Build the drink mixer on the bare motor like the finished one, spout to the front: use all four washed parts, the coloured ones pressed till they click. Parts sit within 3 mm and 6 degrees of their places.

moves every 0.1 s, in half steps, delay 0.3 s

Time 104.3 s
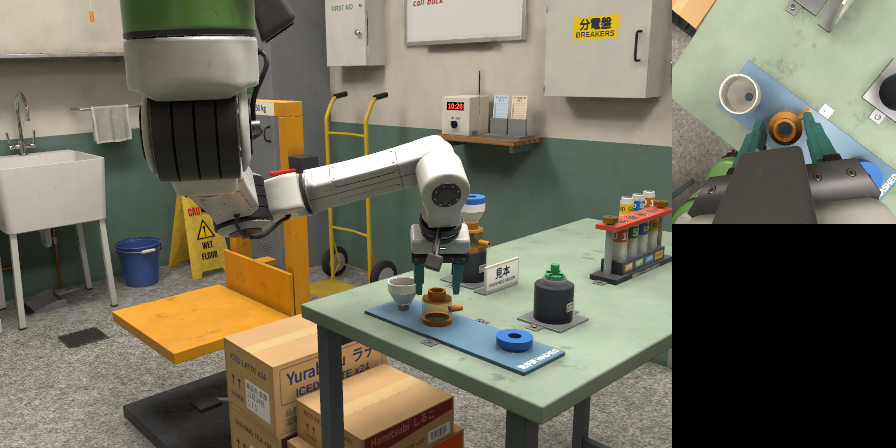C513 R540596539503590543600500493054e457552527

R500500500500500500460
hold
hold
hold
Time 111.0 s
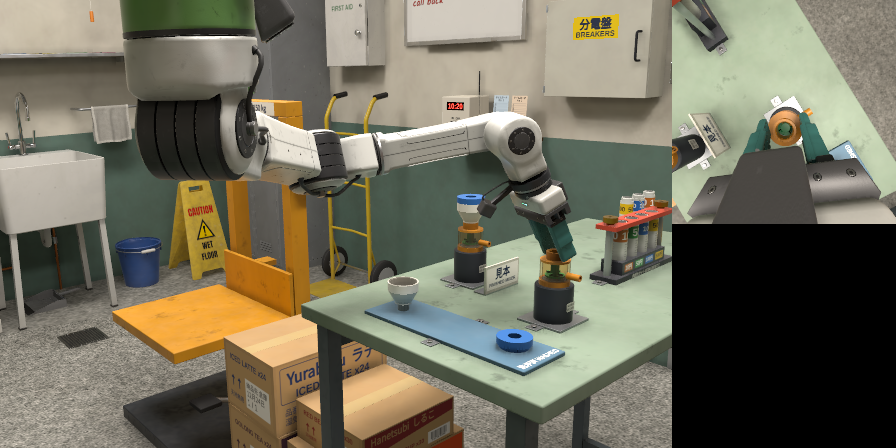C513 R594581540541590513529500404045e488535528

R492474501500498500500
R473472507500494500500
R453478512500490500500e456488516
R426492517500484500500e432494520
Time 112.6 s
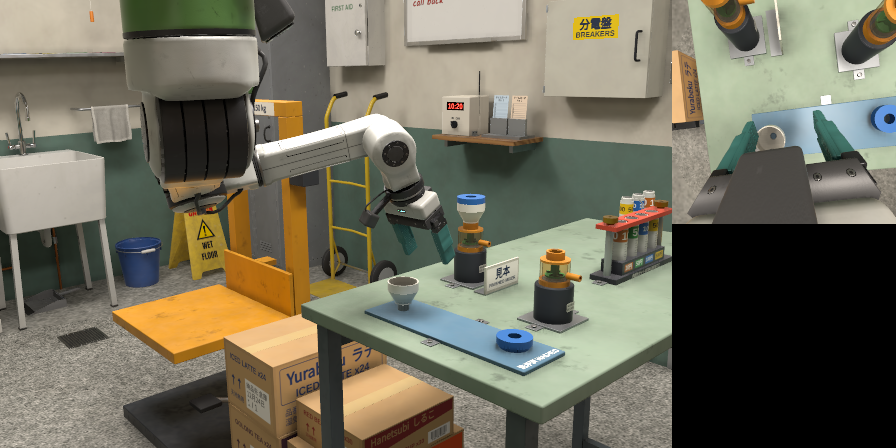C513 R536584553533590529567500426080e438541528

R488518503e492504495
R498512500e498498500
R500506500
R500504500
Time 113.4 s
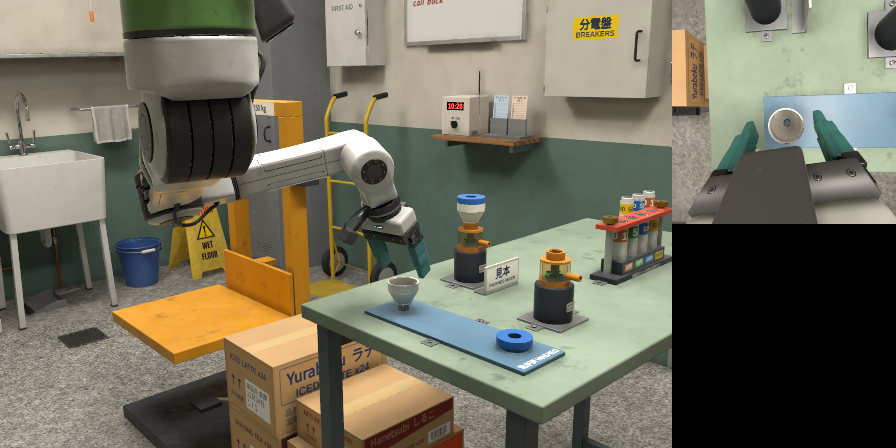C513 R528591555530590532573500432080e428545524

R500530500
R500536498
R500532498500500500487
R500522500
R500514500
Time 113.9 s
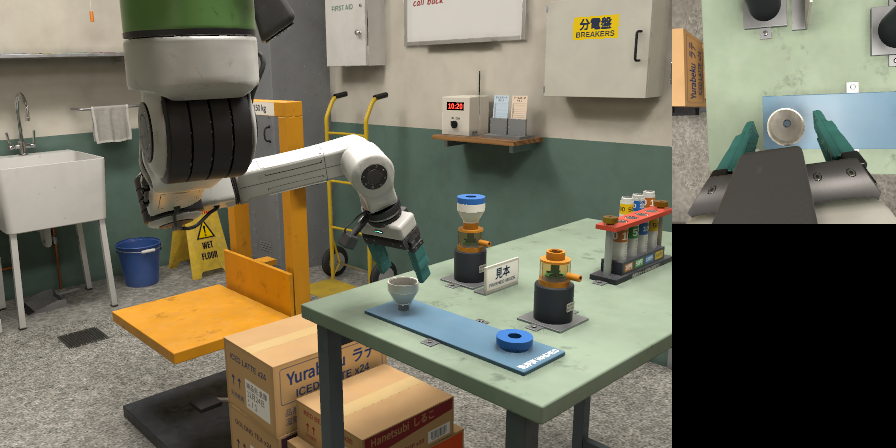C513 R528594555530590532573500432080e428547523

R500506498
hold
hold
R500498500500500500486
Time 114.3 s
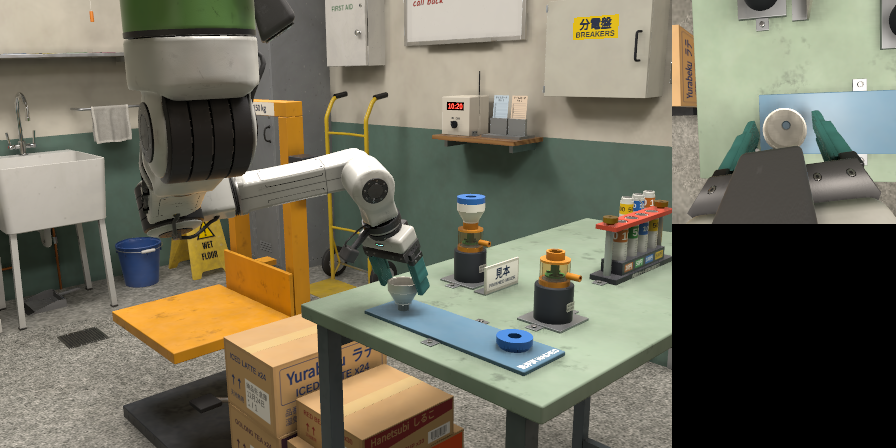C513 R528599555530590532573500432072e429550522

hold
hold
hold
hold
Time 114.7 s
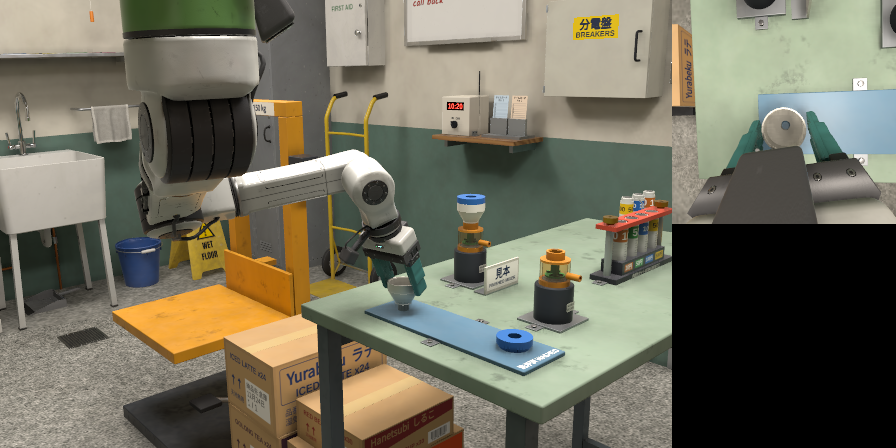C513 R528599554530590532573500432058e429550522

hold
R500484500
R502464500
R504438500e504462518
R508420499
R521412494
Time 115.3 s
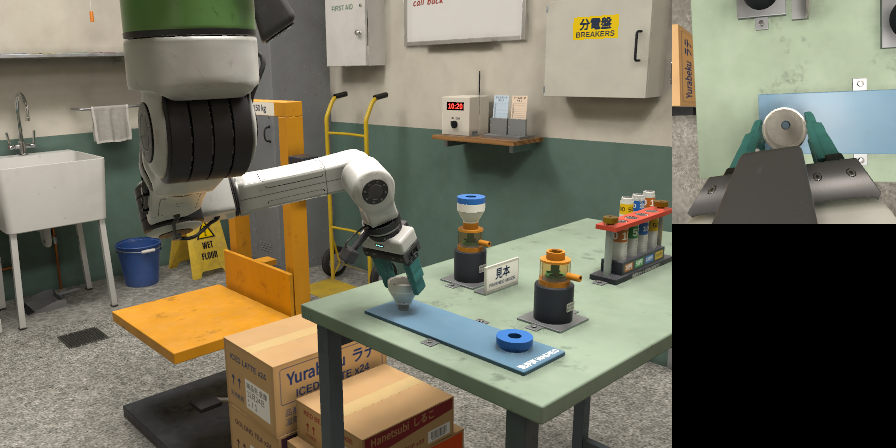C513 R528598555530590532573500432057e429550522

R539416490
R562432486
R582448482e582458530
R596466479
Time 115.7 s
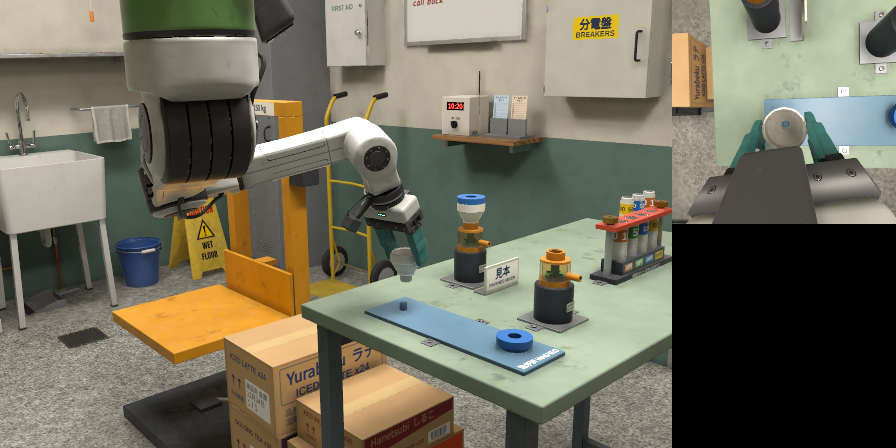C513 R530583554530590532573500432057e431541527

R603476478
R607482476
R609480476
R609480476e609474496
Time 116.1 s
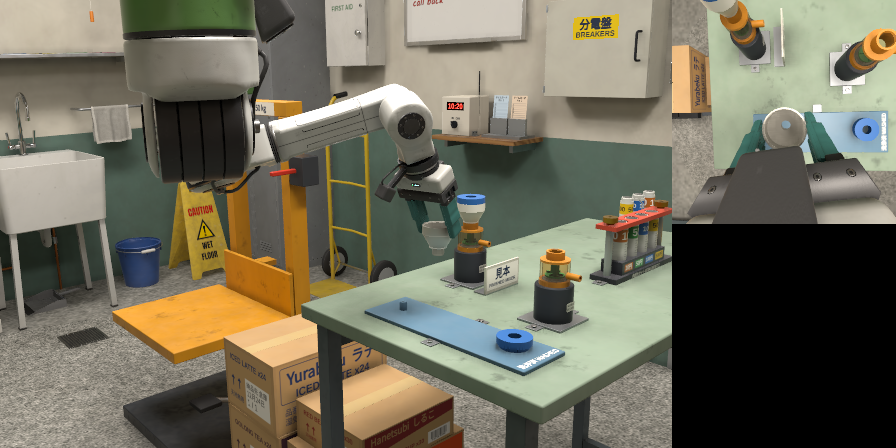C513 R546571551529590532573500432057e447533533

R607482476e605472490
R601484478e596474485
R590488479
R574492483
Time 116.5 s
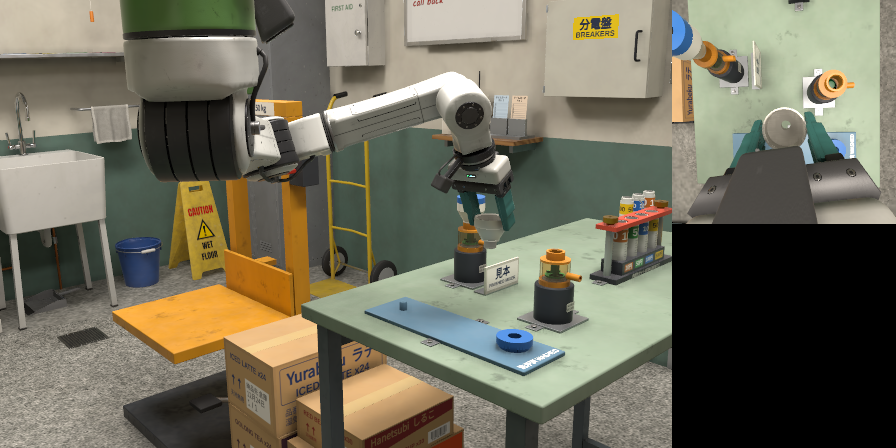C513 R569568546529590531573500432057e471529533

R555500487
R535506493
R518510496
R506510497
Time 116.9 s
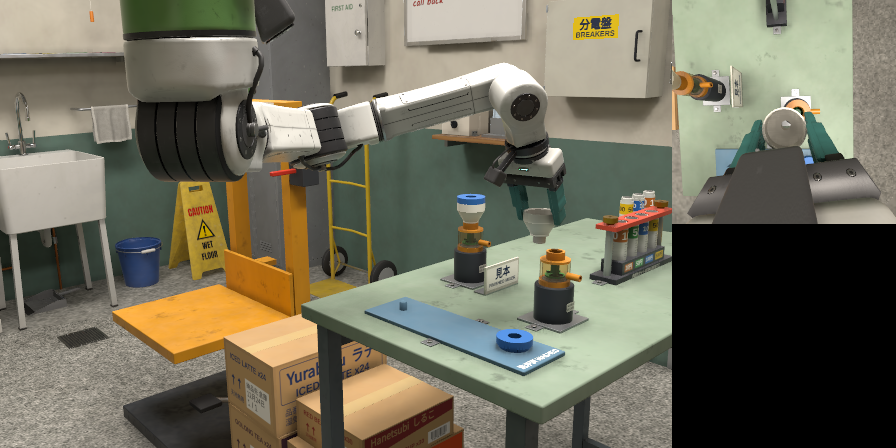C513 R588565541529590531573500432057e489525529

R502508498
hold
hold
hold
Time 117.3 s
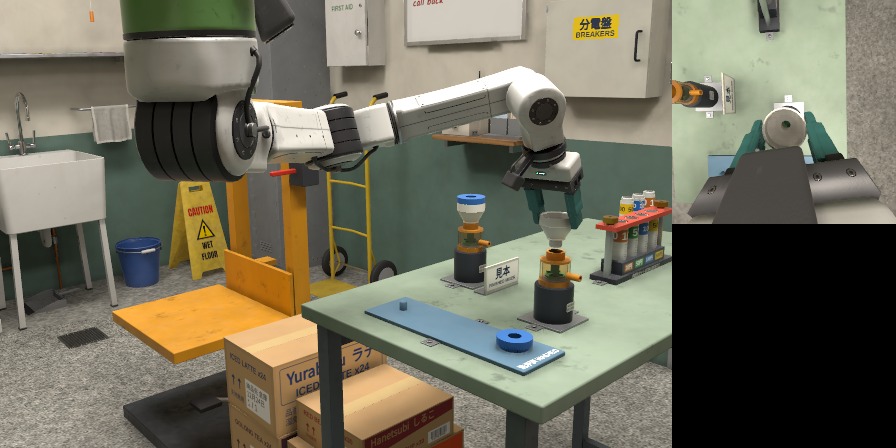C513 R593567540529590532573500432057e494525528

R498502500
R498506500
R498512500
R500514500
R500514500
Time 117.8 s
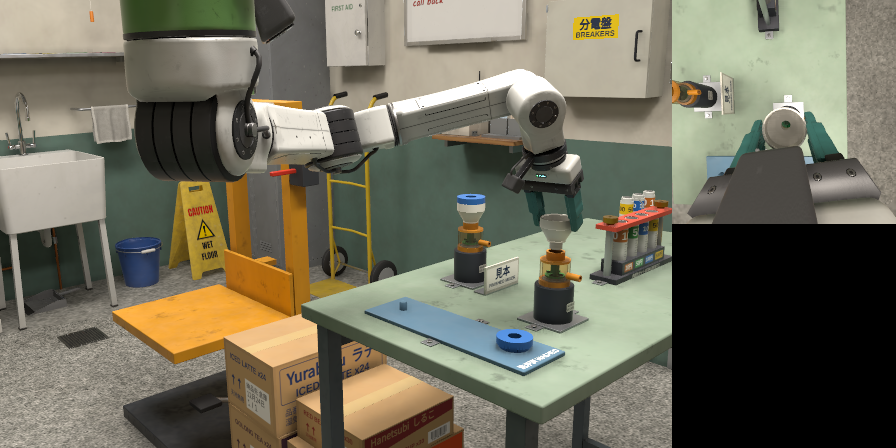C513 R593568540530590532573500432057e494526527

R498514500
R498512500
R498510500
hold
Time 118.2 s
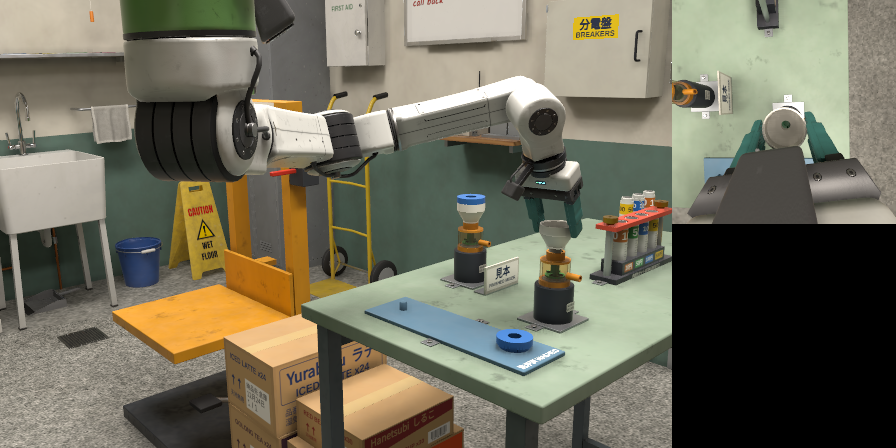C513 R593571540530590532573500432057e494527527

hold
R500502500
hold
R500502500500500500510
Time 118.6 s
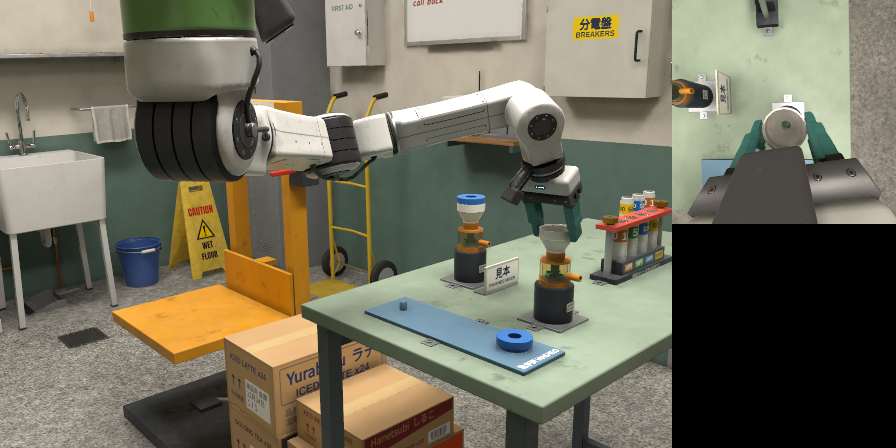C513 R593572540530590532573500432057e494529527

R498500500500500500509
R500500500500498502514
hold
R500498500500500500500
R498498500
hold
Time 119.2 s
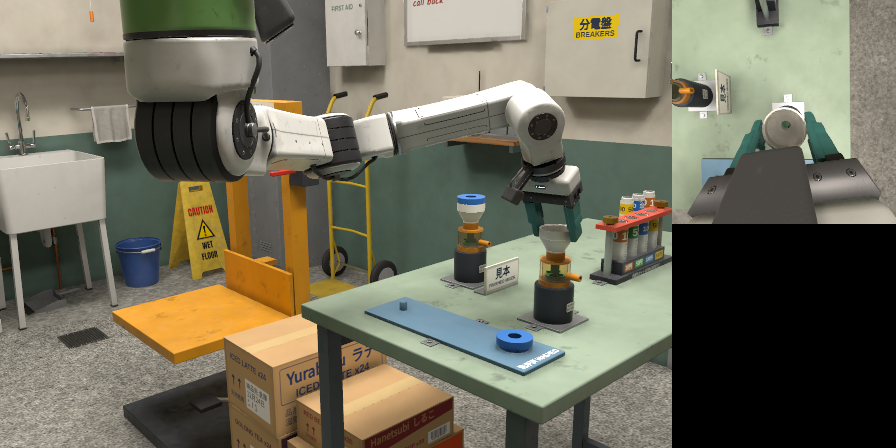C513 R593572540529590532574500432059e494529527

hold
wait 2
R500486498500500500509
R496476496
R487482485500502500500e489484507
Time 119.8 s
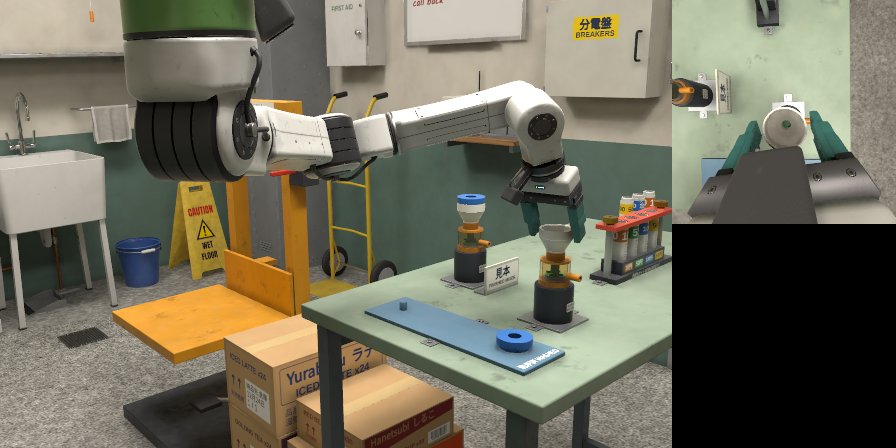C513 R593572540530590532573500432071e494529527

R478498474500506500500e479500508
R468518459500508500500e467518509
R457538444500510500500e459532508
R450554437500512500500e455540506
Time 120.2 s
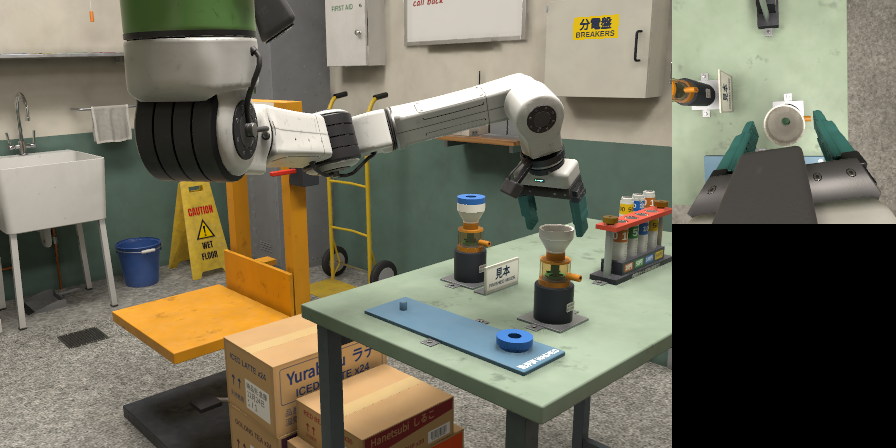C513 R592569539530590531573500432080e493527528

R448560435500514502500e453544504
R446564433500516502500e454544502
R448564433500516500500e456544498
R453560441500514500500e460540496
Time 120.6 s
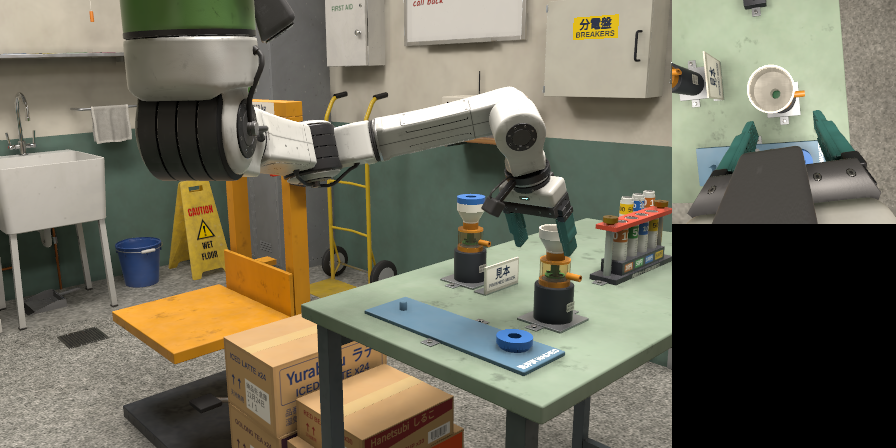C513 R584576528532590530568500427080e485533530

R462554452498512502500
R473546465498508502500
R482538476500506500500
R489528487
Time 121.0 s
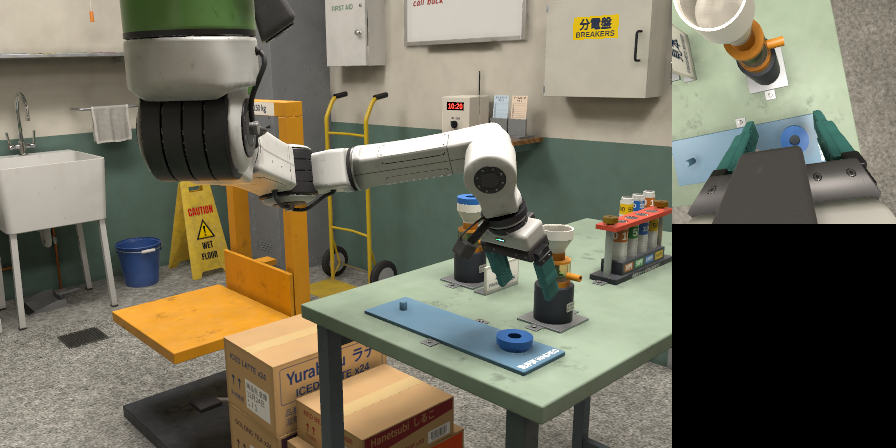C513 R573590514535590526559500419080e475542529

R494518495
R498510500
R500506500
hold
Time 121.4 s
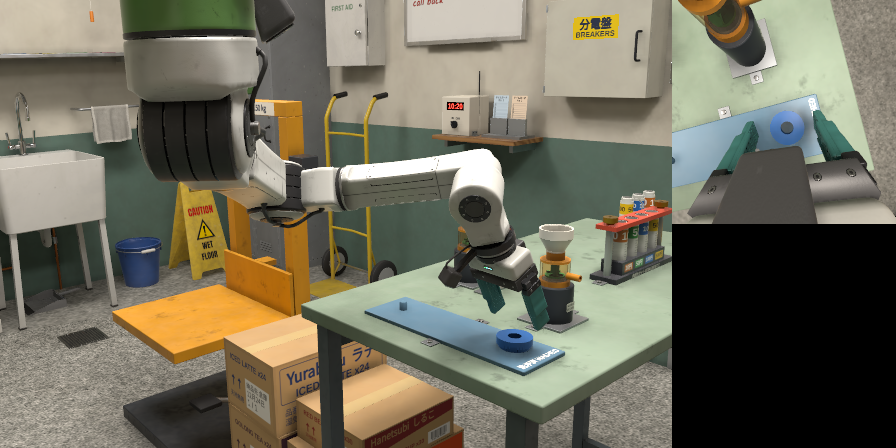C513 R569598509536590524555500417080e471547528

hold
hold
hold
R500510500
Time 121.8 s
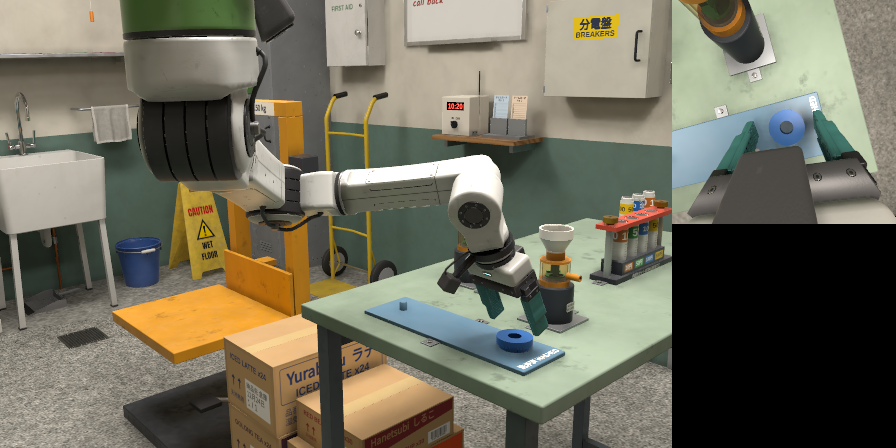C513 R569600509536590524555500417080e471548528

R500522500
R500528498
R500524498500502500487
R500518500
R500510500e500498500
hold
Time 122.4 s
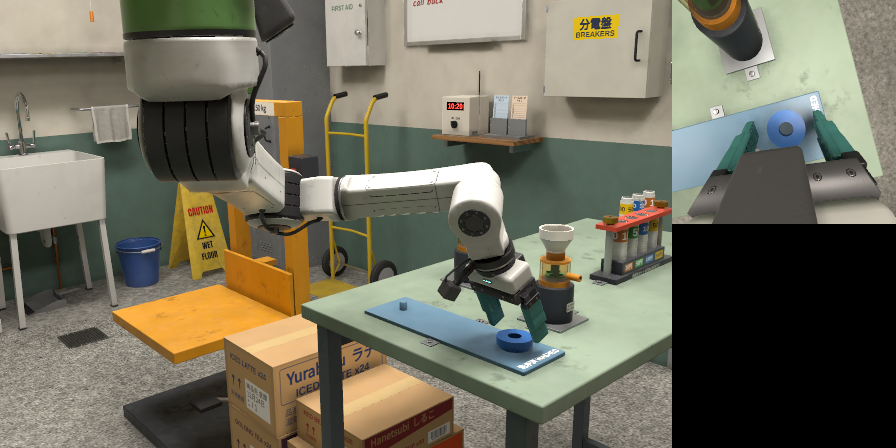C513 R569604509536590524555500417080e471550527

hold
hold
R500500500500500500460
R500500500500500500460
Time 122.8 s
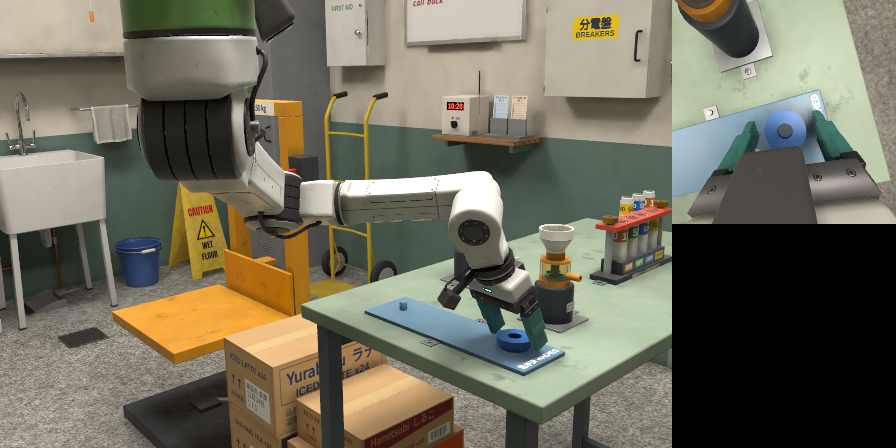C513 R569606509536590524555500416074e471551526

R500500500500500500460
R500500500500500500490
R500500500500500500490
R500500500500500500490
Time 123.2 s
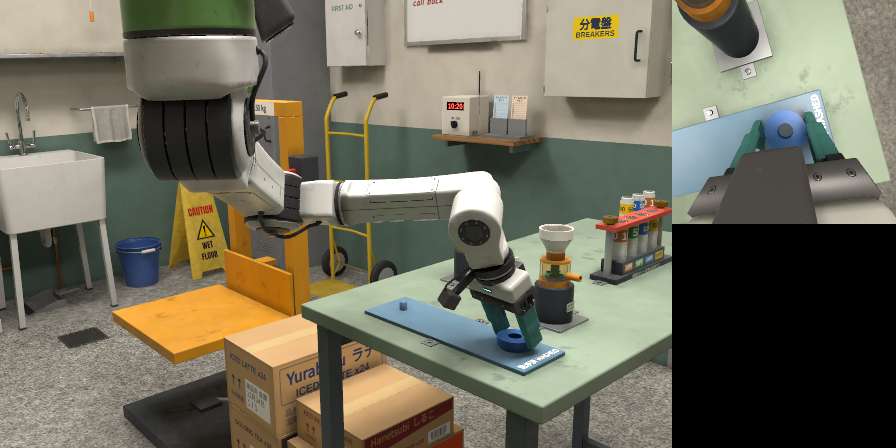C513 R569606509536590524555500416057e471551526

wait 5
R500484500
R500466500
R500440500
R504422504
R511408513e516446518
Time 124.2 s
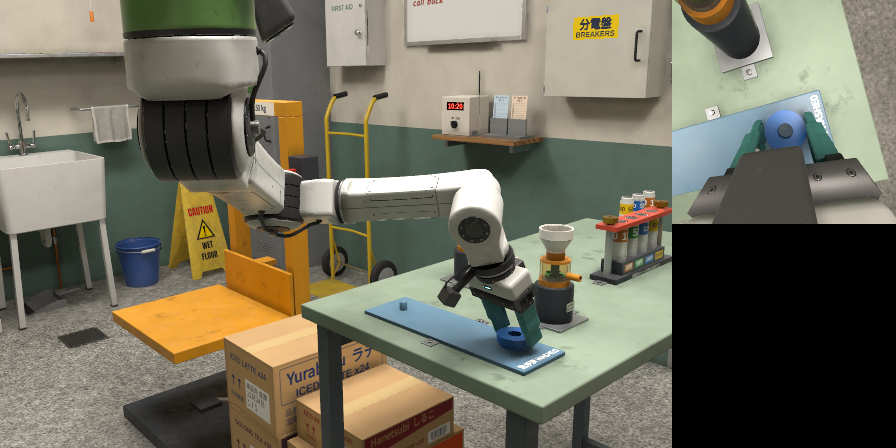C513 R569604509536590524555500416056e471550527

R520404524e523442516
R530408539e527442513
R541418550e527448509
R550428561e534454503
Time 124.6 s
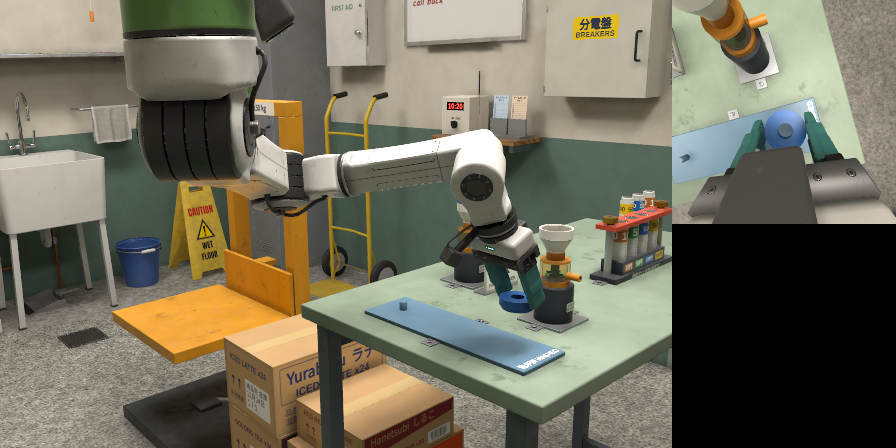C513 R570588511536590524555500416056e473543529

R554438567e538458500
R556444570e538460498
R554448567
R548458561
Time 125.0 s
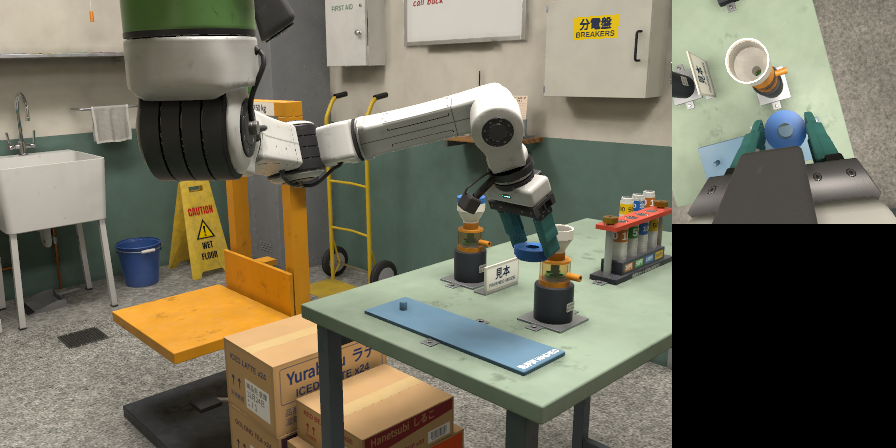C513 R579571522536590524555500416056e479532531

R541470552
R530490539
R521504528
R511514513
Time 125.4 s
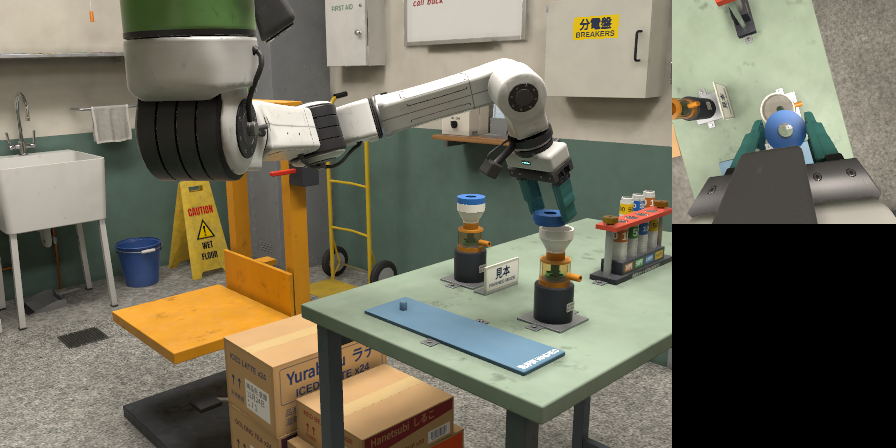C513 R590561536536590523555500416056e487524530

R504516504
R500514500
R500508500
hold
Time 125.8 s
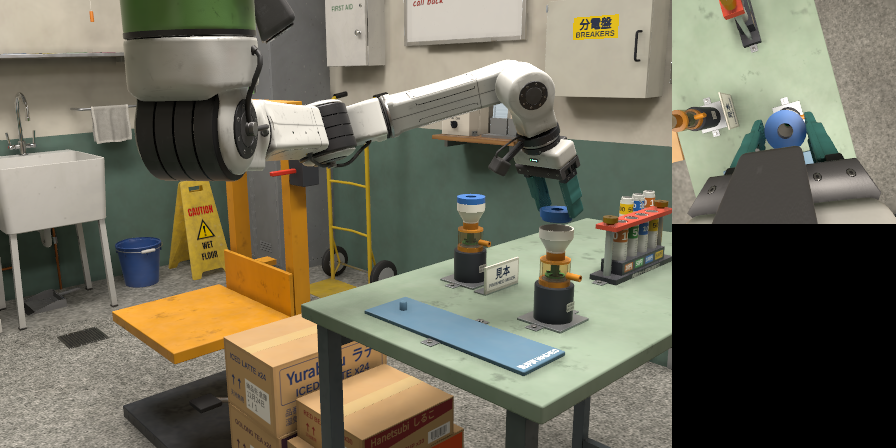C513 R594562540536590524555500416056e492524529

hold
hold
R498504500
R498508498
R498512498
